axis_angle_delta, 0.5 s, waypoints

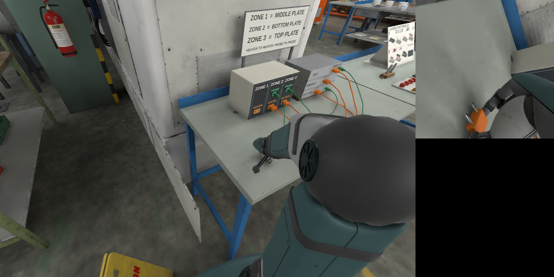R 452 -208 15, 3 -45 -89, 100 8 -1, 16, tips 15 26 125, 15 68 125, 7 44 65. Base. Head -15 42. Camera 20 151 575, 72 -19 -67, -26 -97 0

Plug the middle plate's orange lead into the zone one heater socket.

position: 2.1 0.2 -0.1; rotation: 0.63 -0.11 -0.76 37.4; gripper: 0.0; thumb: 0.1 0.7 -0.1; index: 0.1 -0.5 -0.1; middle: 0.0 0.0 0.0
base: 0.0 0.0 0.0
head: 0.1 -0.2
